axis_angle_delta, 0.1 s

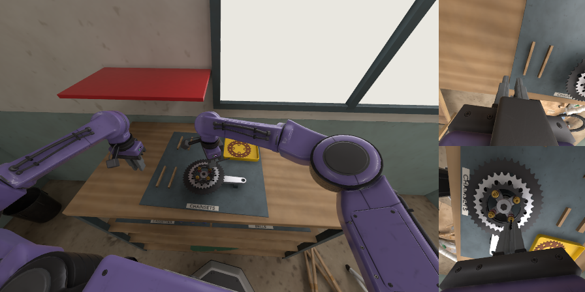R 486 131 105, 1 0 -100, 84 55 0, 4. L 398 406 123, 0 0 -100, 13 -99 0, 16. Base. Head 13 46. Camera 129 18 597, 68 15 -72, 22 -98 0

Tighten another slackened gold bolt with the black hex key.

right position: -0.1 -0.1 0.0; rotation: 0.07 0.02 -1.00 7.0; gripper: 0.0
left position: 0.0 0.0 0.0
base: 0.0 0.0 0.0
head: -0.1 0.0
